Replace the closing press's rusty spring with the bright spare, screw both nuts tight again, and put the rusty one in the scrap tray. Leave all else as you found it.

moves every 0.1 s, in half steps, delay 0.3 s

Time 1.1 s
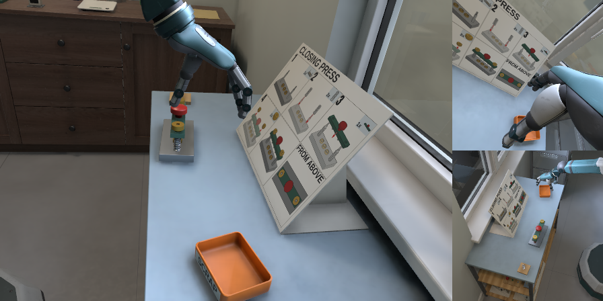C531 R501568396500600501600500495096t515488623i521606624m504606625e387491396

hold
Rm500498500
Ri498500500m500481499
Ri496500500m500456485
Ri495500500m501444462
Rm502457456
Ri498500500m502481467
Rm501495486
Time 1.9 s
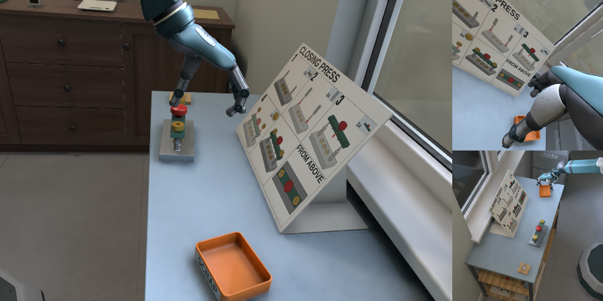C531 R501568396500600501600500495087t515488623i519605624m504574618e387491396

Rm501498493
Rt500501500i499499500m500500495
R498502509500498500500t500511501i499489501
R493508522500496500500t500514501
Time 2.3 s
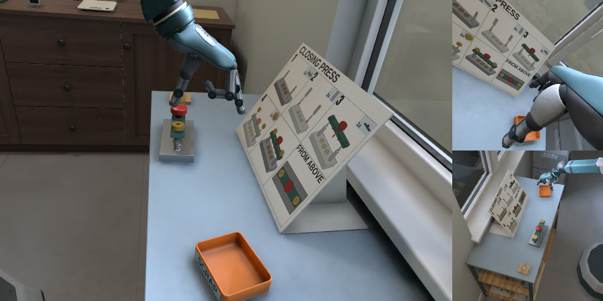C531 R501568396500600501600500495072t515488623i516605624m506544579e387491396

R487514540500492500500t500515501i500485501
R481520554500490500500t500513500i500487500
R476526570500486500500t500513500i500487500
R474530585500484500500t500513500i500488500
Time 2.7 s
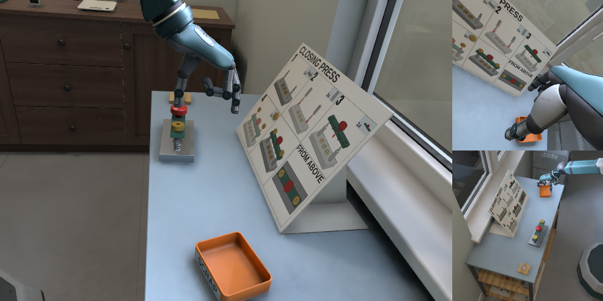C531 R500569399500600501600500497055t515499624i515595625m506544574e387491397

R470532596500482500500t500508500i500493500
R470534600500480500500t501525496i502477496m500500497
R467534599500480500500t500502500i500498500m500499500
R469534597500480500500t500512498i501487498m500499500
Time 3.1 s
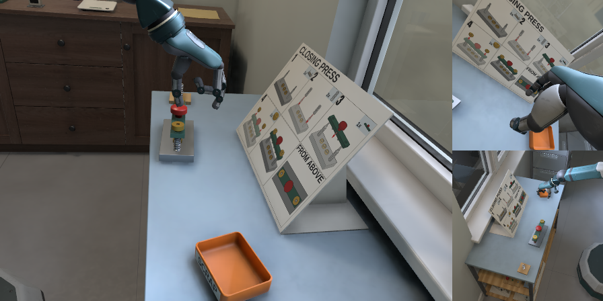C531 R495575414500600501600500507032t515514624i515579625m506544574e385490400

R472530587500482500500t499490502i499510502m500500502
R477526574500486500500t500493501
R482520558500488500500
R486514545500492500500
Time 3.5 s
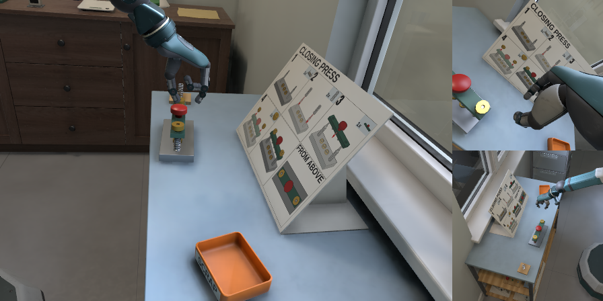C531 R489582434500600500598500522014t515526623i516567624m506543573e384490406

R491508529500496500500
hold
R497500505500500500500
hold
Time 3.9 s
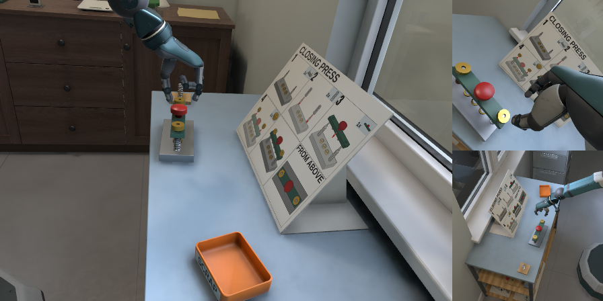C531 R485586444500600500596500529027t515518625i515576626m506544574e385490410

Rt500501500i500499500
R500510498
R499526496
R498544492
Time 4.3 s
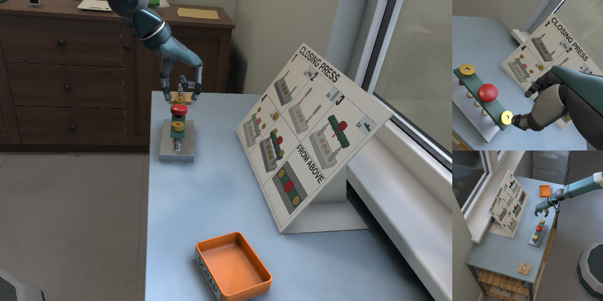C531 R485586445500600500596500530027t515518625i515576626m506544574e384490410

R498558492500502500500
R498560492
R499552496
R500538498
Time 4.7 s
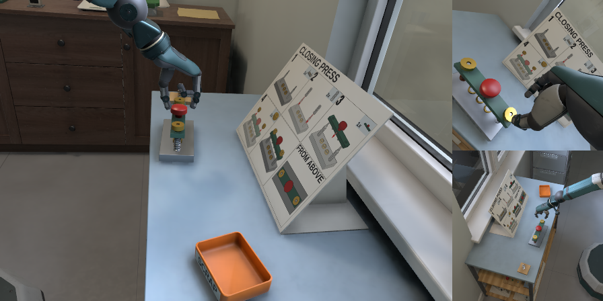C531 R485592444500600500596500529026t515518625i515575626m506544574e386492410

R500524500
R500512498
R500504500
R500500500
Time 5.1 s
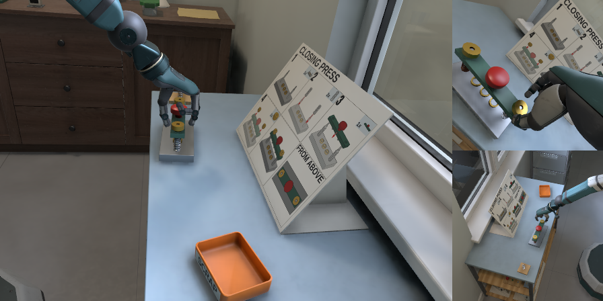C531 R484602443500600500596500529026t515518625i515575626m506544574e391495412

hold
Rt500501500i500498500
Rt500505500i500494500
Ri500494500
Rt500505500i500494500
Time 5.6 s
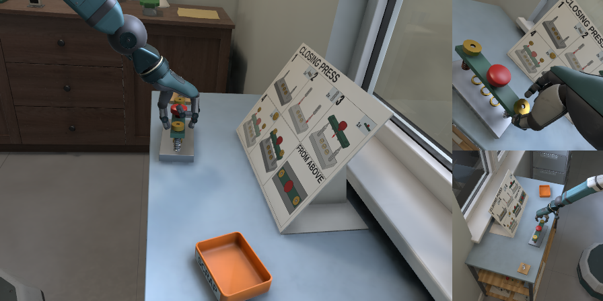C531 R484603443500600500596500529026t515518625i515575626m506544574e392495412

Rt500505500i500494500
Rt499500500i500494500
Rt500499500i500493500
Ri500493500
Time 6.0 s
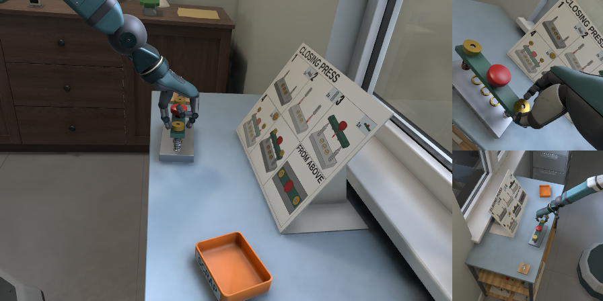C531 R484603443500600500596500529019t516523625i515569626m506544574e392495412

Rt500503499i500497499
Rt500508499i500495498m500500499
Rt500512498i501492497m500500497
Rt501513497i502489496
Ri502489497m500500497
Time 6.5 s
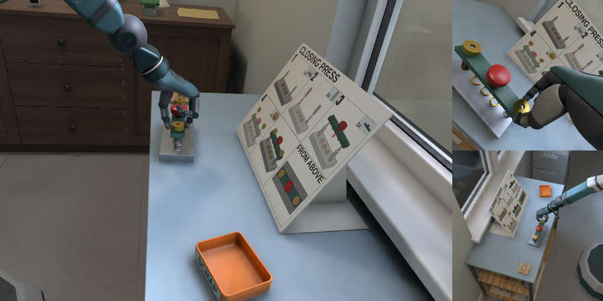C531 R484603443500600500596500529016t515522625i515563626m506544574e392495412

Rm500500497
Rm500500497
Rm500500497
hold
Ri501488497m500500497
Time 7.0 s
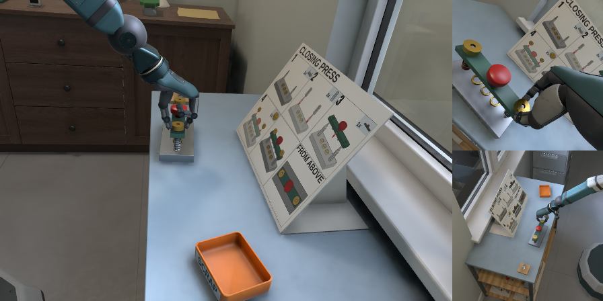C531 R484603443500600500596500529014t515524624i516563625m506544571e392495412

hold
hold
Rm500500497
hold
hold
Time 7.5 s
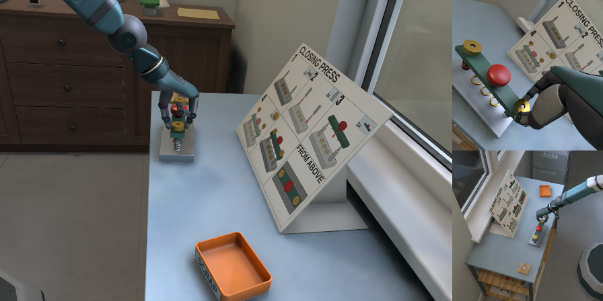C531 R484603443500600500596500529014t515524624i515563626m506544566e392495412

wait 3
Rt501509498i502491497m500500501
Rt500499500i500501500m500500502
Rt500495500i500505500m500500503
Rm500500503
hold
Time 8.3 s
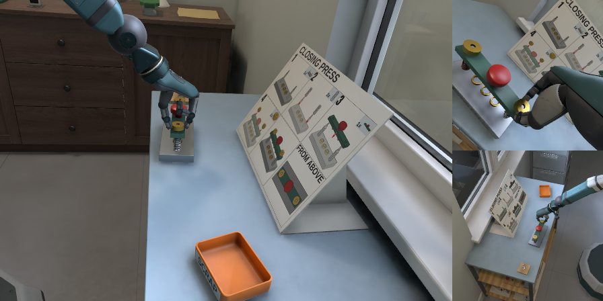C531 R484603443500600500596500529015t515524624i515563626m507544564e392495412

Rm500500502
hold
Rt500503500i500496500m500500502
Rt501510499i501490499
Rt501515498i502485497
Rt498514498i502486497m500500501
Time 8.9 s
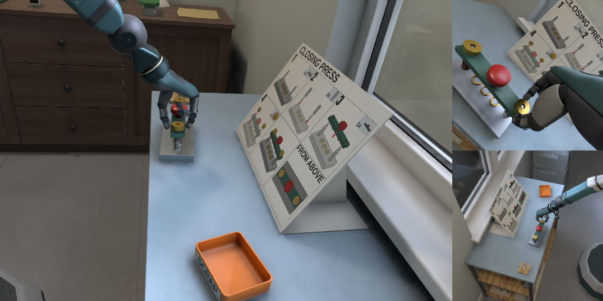C531 R484603443500600500596500529022t515519624i515568626m507544568e392495412

hold
Rt497513497i503487496
Rt496514497i504487496
Rt496515497i505486495
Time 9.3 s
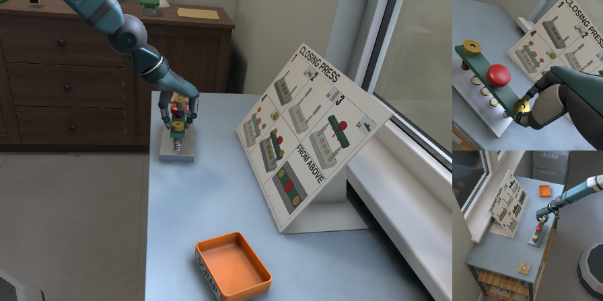C531 R484603443500600500596500529015t515524624i516563626m507544569e392495412

Rt496516498i504486496m500500501
Rt497516498i503485496
Rt498517498i501485496
Rt500517498i499485496
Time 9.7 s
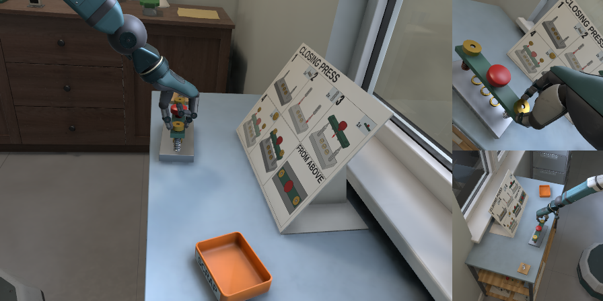C531 R484603443500600500596500529013t510524624i520562626m507544570e392495412

Rt496504500i503496500
Rt495501500i504499500
Rt495499500i504501500
Rt498497499i501503499
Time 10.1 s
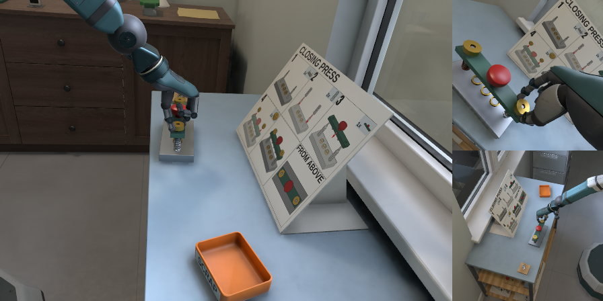C531 R484603443500600500596500529007t502529625i528558626m507544571e392495412

Rt505493500i495507500
Rt513491500i489508500
Rt516492500i485507500
Rt513497499i489502499
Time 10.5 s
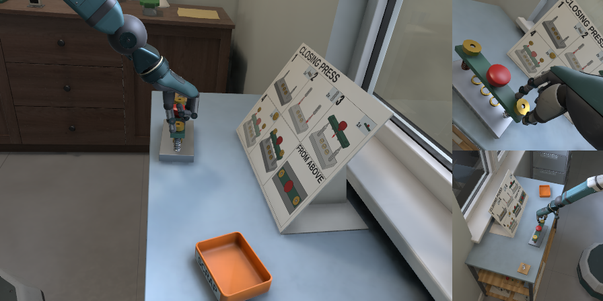C531 R484603443500600500596500529008t497528625i532559626m507544571e392495412

Rt507505499i494495499
Rt503512498i499488498
Rt502515498i501485497
Rt498513498
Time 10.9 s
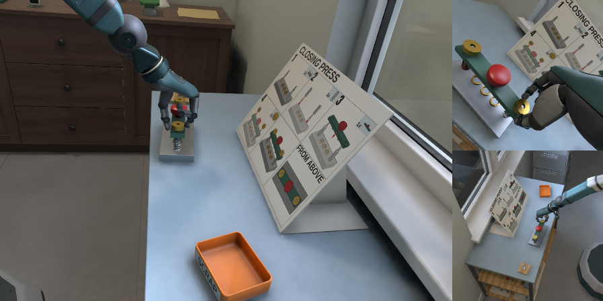C531 R484603443500600500596500529020t513520624i517567626m507544571e392495412

Ri503487496
Rt496514497i504486496
Rt496515497i505486496
Rt496516498i504486496
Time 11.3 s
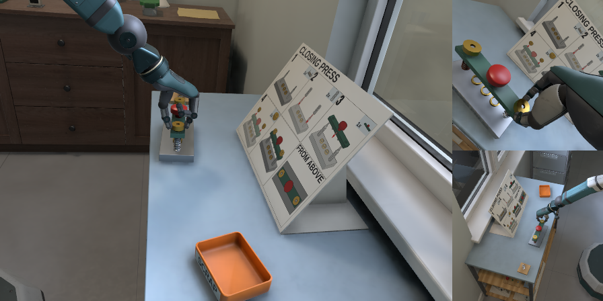C531 R484603443500600500596500529015t515524624i515563626m507544571e392495412

Rt497516498i503485496
Rt499517498i502485496
Rt500517498i501485496
Ri499485496
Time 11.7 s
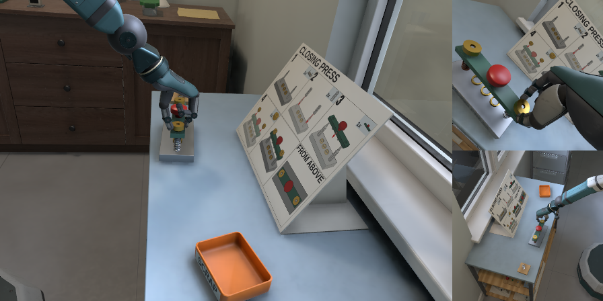C531 R484603443500600500596500529013t508525624i521562626m507544571e392495412

Rt496502500i503498500
Rt495498500i504502500
Rt497497500
Rt502494500i498506500
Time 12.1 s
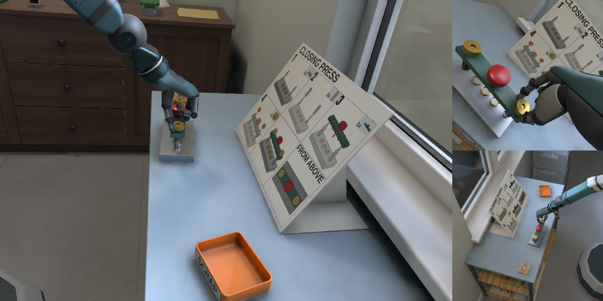C531 R484603443500600500596500529006t501530624i529557626m507544571e392495412

Rt510492500i491508500
Rt515492500i485508500
Rt514495499i486504499
Rt509501499i492497499
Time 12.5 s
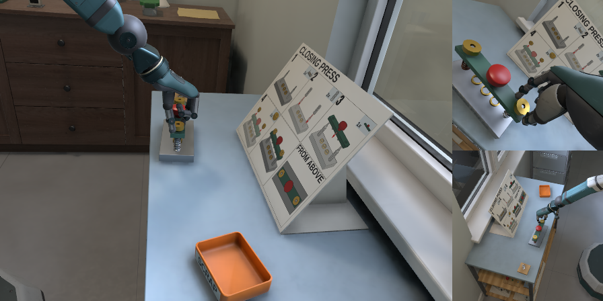C531 R484603443500600500596500529009t498527624i532560626m507544571e392495412

Rt505509498i498490498
Rt502514498i501486497
Rt499514498i502486497
Rt498513498
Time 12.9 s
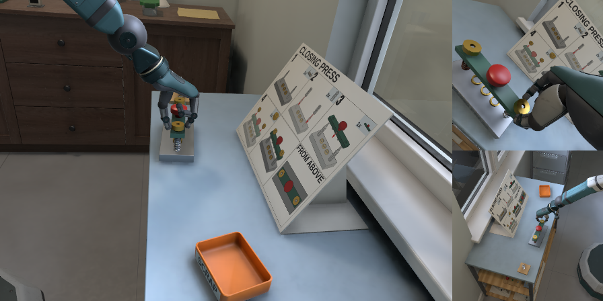C531 R484603443500600500596500529019t514521624i516566626m507544571e392495412

Rt497513497i503486496
Rt497514498i504486496
Rt497515498i505486496
Rt497516498i505485496
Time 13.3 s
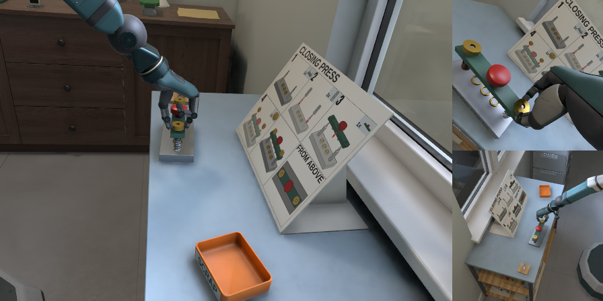C531 R484603443500600500596500529015t513524624i516563626m507544571e392495412

Rt498517498i503484496
Rt499517498i501484496
Rt501516498i498485496
Rt497503500i503497500
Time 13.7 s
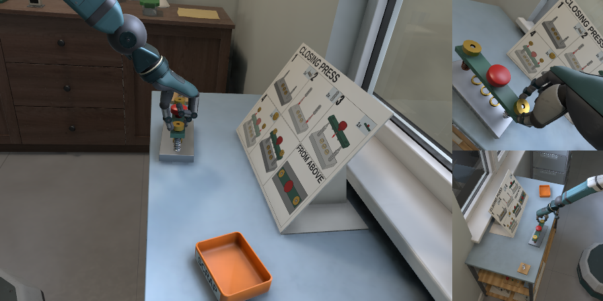C531 R484603443500600500596500529011t506526624i524561626m507544571e392495412

Rt496499500i503501500
Rt496498500i503502500
Rt499496500i500504499
Rt506493500i494507500
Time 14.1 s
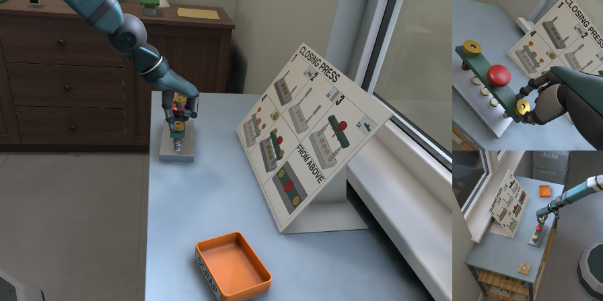C531 R484603443500600500596500529006t500530624i530557627m507544571e392495412

Rt514491500i488508500
Rt516493500i485507500
Rt512498499i490501499
Rt506507498i495493498
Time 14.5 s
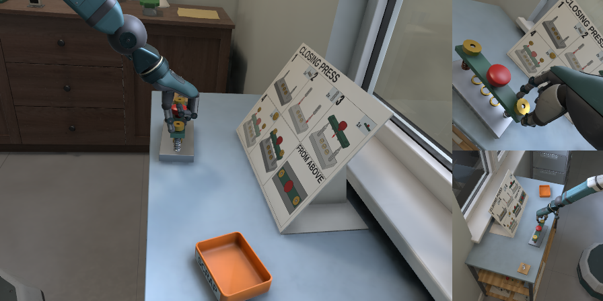C531 R484603443500600500596500529013t501525625i528563626m507544571e392495412

Rt503513498i500486497
Rt501514498i501486497
Rt498513498i502487497
Rt497513498i503487497
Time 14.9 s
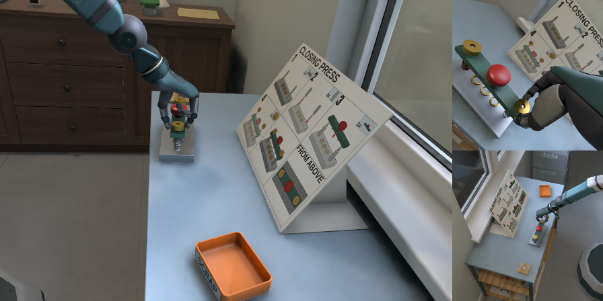C531 R484603443500600500596500529016t515523624i516564625m507544571e392495412

Rt497514497i504486496
Rt496514497i504486496
Rt496516498i504485496
Rt497516498i503485496
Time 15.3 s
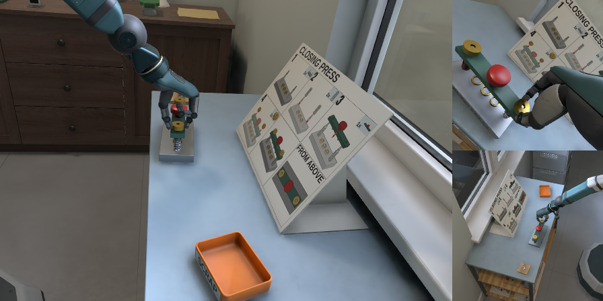C531 R484603443500600500596500529014t513524624i517563626m507544571e392495412

Rt498517498i502484496
Rt500517498
Ri498485496
Rt496502500i504499500
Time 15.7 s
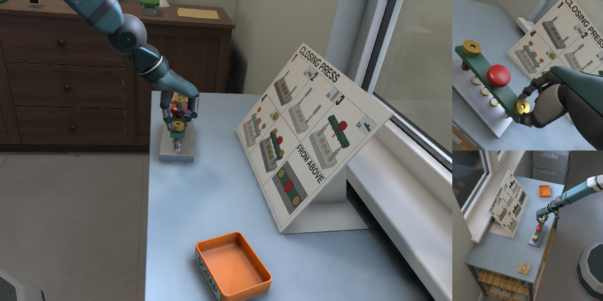C531 R484603443500600500596500529011t505526625i525560626m507544571e392495412

Rt495499500i504501500
Rt497497500i503503499
Rt504494500i497506500
Rt511492500i490508500
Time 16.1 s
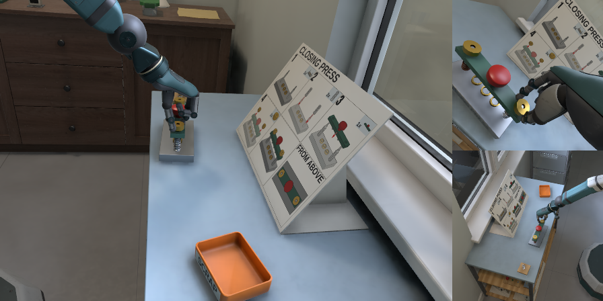C531 R484603443500600500596500529006t498529624i531558627m507544571e392495412

Rt516492500i485507500
Rt513496499i487503499
Rt508503499i493496499
Rt503511498i498489498
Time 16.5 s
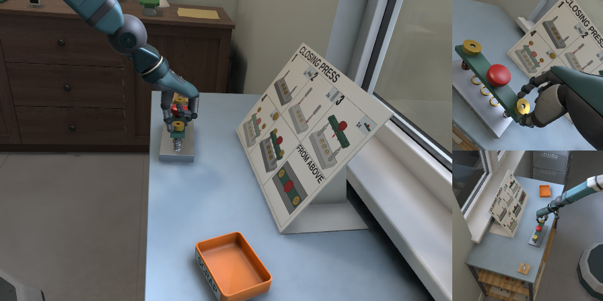C531 R484603443500600500596500529016t505523625i526564626m507544571e392495412

Rt502514498i501486497
Rt499513498i502487497
Rt498513498i503487497
Rt497513497i504487496
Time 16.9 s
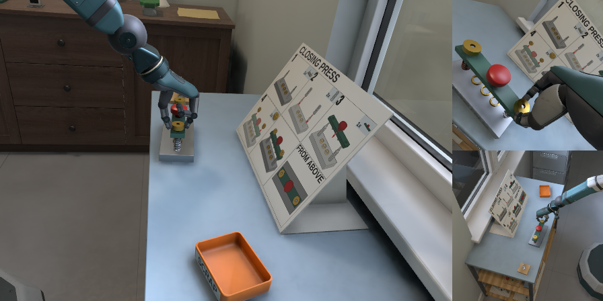C531 R484603443500600500596500529015t515523624i515563626m507544571e392495412

Rt496514497i504486496
Rt497515498i504486496
Rt497516498i503485496
Rt498517498i502485496
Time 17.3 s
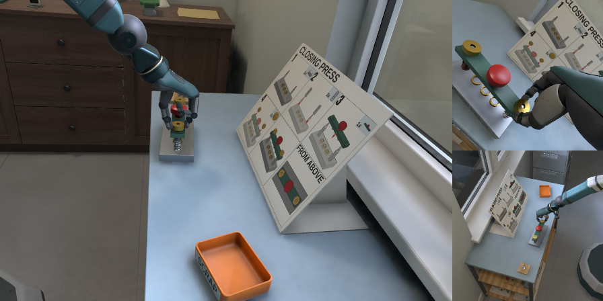C531 R484603443500600500596500529014t512524624i518562626m507544571e392495412

Ri501485496
Rt502516498i499485496
Rt496502500i503498500
Rt495499500i503501500
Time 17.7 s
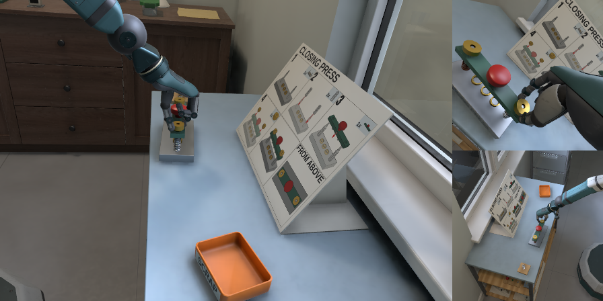C531 R484603443500600500596500529009t504528624i526559626m507544571e392495412

Rt496498500i503503500
Rt501495500i499505500
Rt508492500i492508500
Rt514491500i486508500
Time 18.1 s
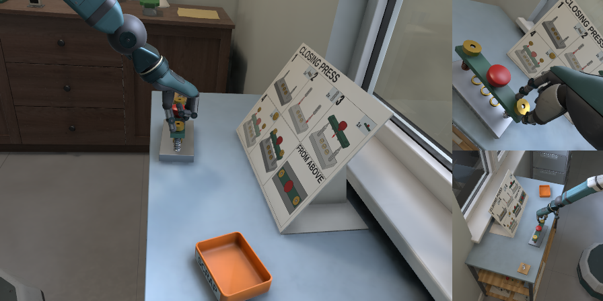C531 R484603443500600500596500529006t498529624i531558626m507544571e392495412

Rt515493500i486506500
Rt511500499i491499499
Rt506508499i497491498
Rt502514498i500485497
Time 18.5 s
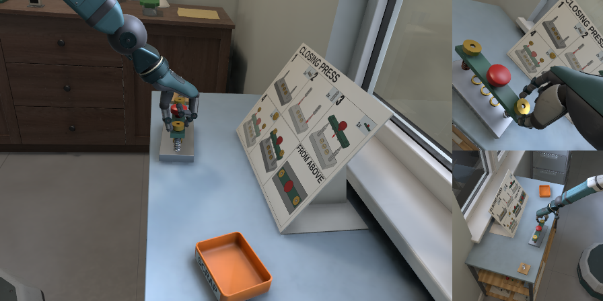C531 R484603443500600500596500529019t507521625i522566626m507544571e392495412

Rt498514498i501486497
Ri502487497
Rt497513497i504487496
Rt497514497i505486496
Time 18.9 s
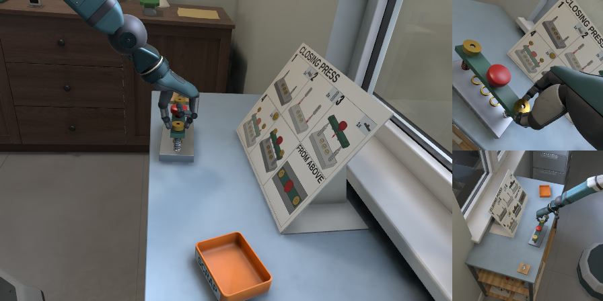C531 R484603443500600500596500529015t515523624i515563626m507544571e392495412

Rt497515497
Rt497516498i504486496
Rt498516498i503485496
Rt499517498i502484496
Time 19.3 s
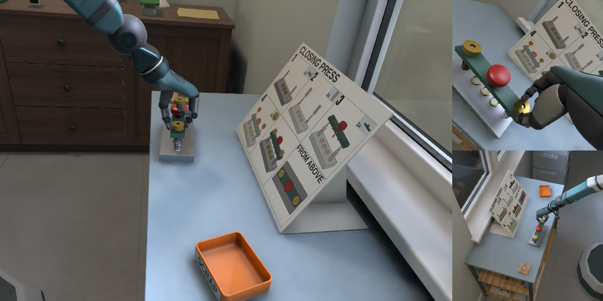C531 R484603443500600500596500529014t511524624i520562626m507544571e392495412

Rt501516498i499485496
Rt496503500i502497500
Rt496500500i503500500
Rt495498500i503502500
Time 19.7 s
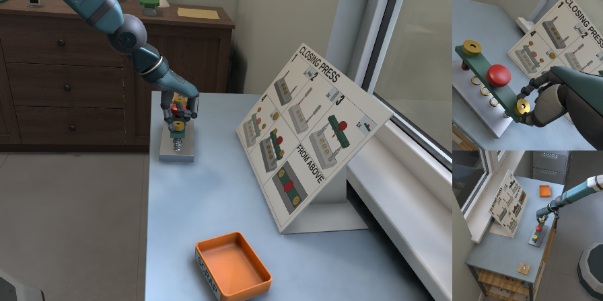C531 R484603443500600500596500529007t503529624i528558626m507544571e392495412

Rt498497500i501503499
Rt505493500i496507499
Rt513492500i489508500
Rt516493500i485507500
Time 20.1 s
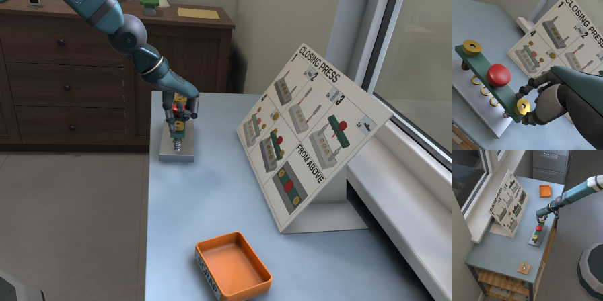C531 R484603443500600500596500529008t497528624i532558626m507544571e392495412

Rt512497500i488502500
Rt507505499i494495499
Rt503512498i499488498
Rt502515497i501485497
